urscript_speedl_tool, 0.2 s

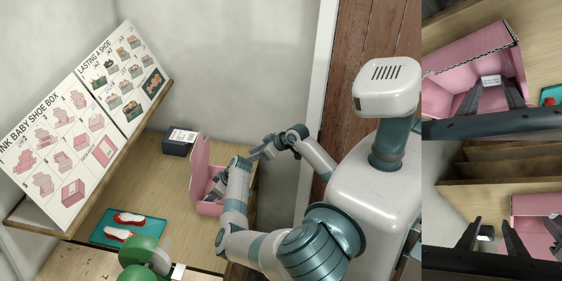R 112 1173 1344, -64 68 36, -49 0 -87, 50. L -56 1253 1192, -47 85 25, -47 0 -89, 47. Base. Camera 2159, -2 63 78, 100 4 0

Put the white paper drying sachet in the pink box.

speedl(in_tool([0.000, 0.000, 0.000, 0.00, 0.00, 0.00]), a=5) # right
rq_move(155) # right
speedl(in_tool([0.002, 0.001, 0.000, 0.00, 0.00, 0.00]), a=5) # left
rq_move(147) # left
set_base([0.000, 0.000, 0.00])
